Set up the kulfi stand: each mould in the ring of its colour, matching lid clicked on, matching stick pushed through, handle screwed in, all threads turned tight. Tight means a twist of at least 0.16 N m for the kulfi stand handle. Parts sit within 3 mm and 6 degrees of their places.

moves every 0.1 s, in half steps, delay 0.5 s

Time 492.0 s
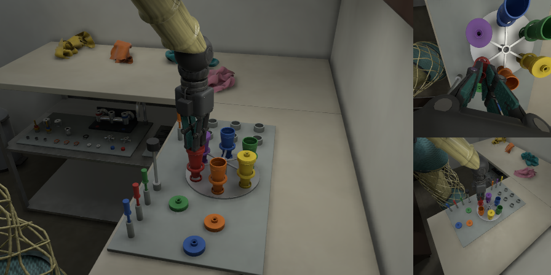C531 R494619444500600500584500446010e445477373

R498512501
R498508501500500500519
hold
hold
hold
hold
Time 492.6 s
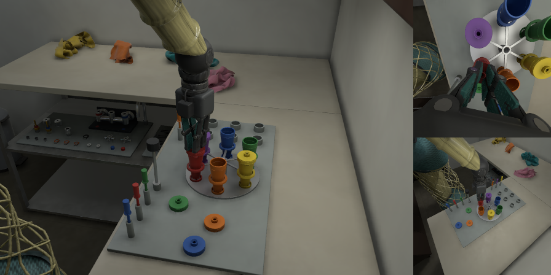C531 R494622444500600500584500446010e446478374

hold
R500484500
R498470497
R488472479
R480488455e479490458
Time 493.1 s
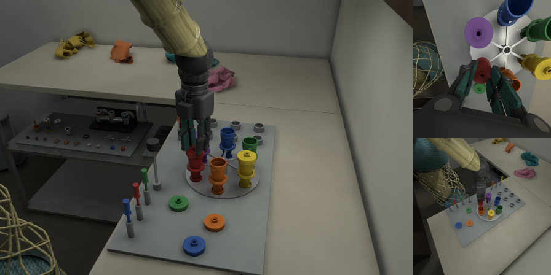C531 R494622444500600500584500446030e446478374

R472512433e482498448
R468532421e483502450
R465548420e489508457
R468554431e498514468
R477560452e513520490
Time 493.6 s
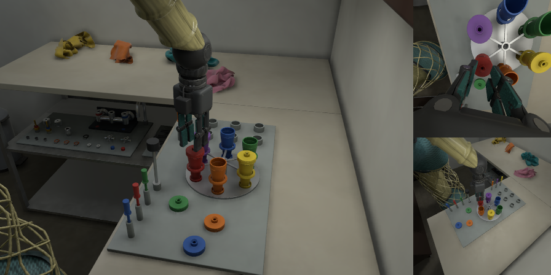C531 R491617437500600500584500446030e442475368

R489560473e522522508
R494548487e520520515
R498530497e516514513
R497512500e509506508
Re502500506
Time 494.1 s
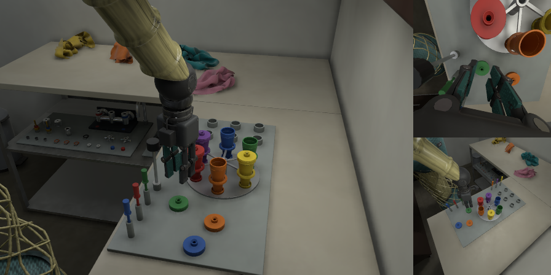C531 R484630420500600500584500446030e441478358

R500500503
hold
hold
hold
R501514502
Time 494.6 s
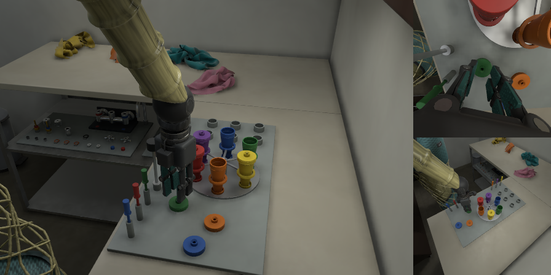C531 R484638418500600500584500446030e444481361

R501526502
R501528502e517516515
R500522500499500498470e513512510
R498514501e508508507
R498506501e504504505
Re501502502
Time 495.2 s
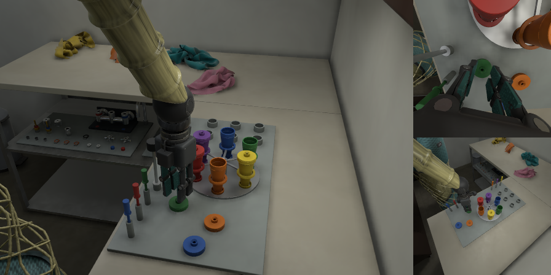C531 R484640418500600500584500446030e446483363

hold
hold
hold
hold
R498482501
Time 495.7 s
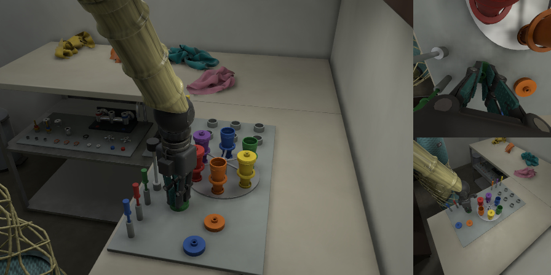C531 R484644418500600499584499446011e448485365

R502462503
R509434508
R516418513
R529412523e471476472
R542418533
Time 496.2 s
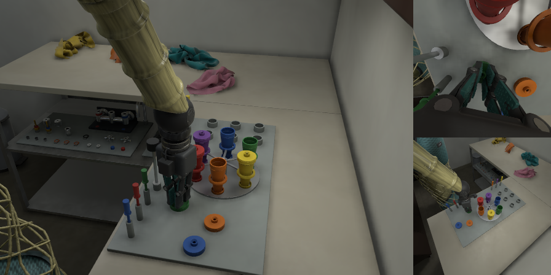C531 R484642418500600499584499446011e447484364

R557432544
R568448554
R574464559e527518535
R578478561
R581488561
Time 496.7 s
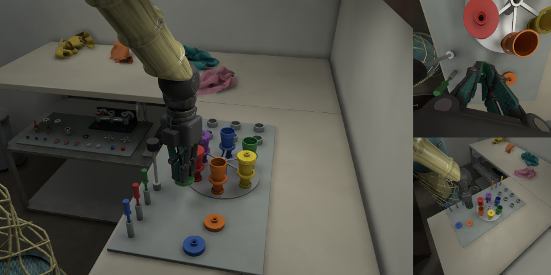C531 R492620424500600499584499446011e440476358

R581494564
R580498567e540540557
R578502563502500499500
R566506552
R552512540
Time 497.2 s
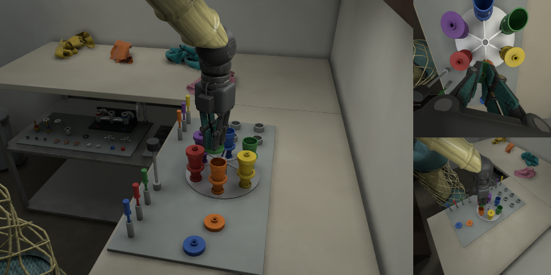C531 R513613440499600499584500445011e447481369

R530516525
R512518509
R501512502
hold
hold
